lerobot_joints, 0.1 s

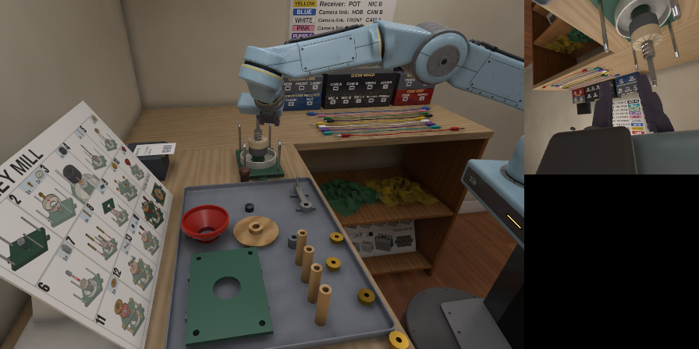R joints -11 66 -8 36 -65 110 -106, 743 -13 186, -11 -62 -78, 99 -16 0, 28. Torso joints 582. Camera 710 713 451, 8 -86 -50, -100 -9 0
{"j1.pos": -11.0, "j2.pos": 65.8, "j3.pos": -8.4, "j4.pos": 36.4, "j5.pos": -65.1, "j6.pos": 109.9, "j7.pos": -106.2, "grip.pos": 39, "t1.pos": 581.6}

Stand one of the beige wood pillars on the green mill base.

{"j1.pos": -13.5, "j2.pos": 66.8, "j3.pos": -13.1, "j4.pos": 37.3, "j5.pos": -65.5, "j6.pos": 125.4, "j7.pos": -100.0, "grip.pos": 39, "t1.pos": 581.7}
